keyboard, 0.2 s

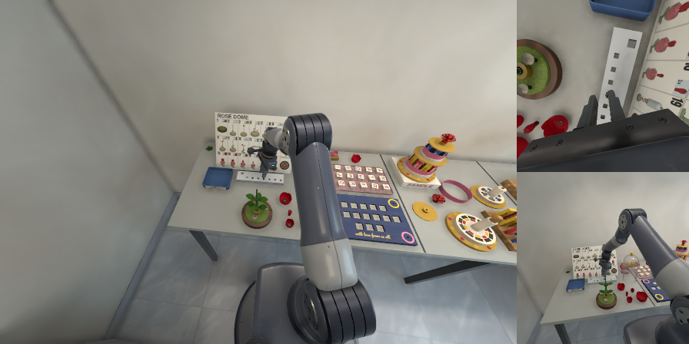R 23 696 570, -18 98 -8, -38 1 92, 22. Base. Head 6 50. Camera 779, 0 77 64, 100 0 0

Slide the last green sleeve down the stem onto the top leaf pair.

> a2 f6 w5 q1 j1
